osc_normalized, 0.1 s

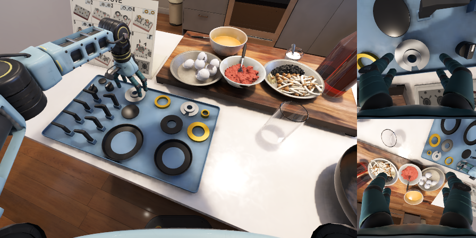R 534 -199 409, 0 0 -100, 0 100 0, 112, tips 19 -66 131, 19 66 131, -19 66 131, -19 -66 131. L 615 190 49, 0 0 -100, 49 87 0, 89, tips 19 53 131, 19 -53 131, -19 -53 131, -19 53 131. Base. Head 0 55. Camera 127 0 522, 57 0 -82, 0 -100 0

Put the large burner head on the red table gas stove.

[0.000, 0.000, 0.000, 0.000, 0.000, 0.000, -1.00, 0.000, 0.000, 0.000, 0.000, 0.000, 0.000, 0.000, 0.000, 0.000, 0.000, 0.000, 0.000, 0.000, 0.000, 0.000, 0.000, 0.000, 0.000, -0.61, 0.000, 0.000, 0.000, 0.000, 0.000, 0.000, 0.000, 0.000, 0.000, 0.000, 0.000, 0.000, 0.000, 0.000, 0.000, 0.000, 0.000]
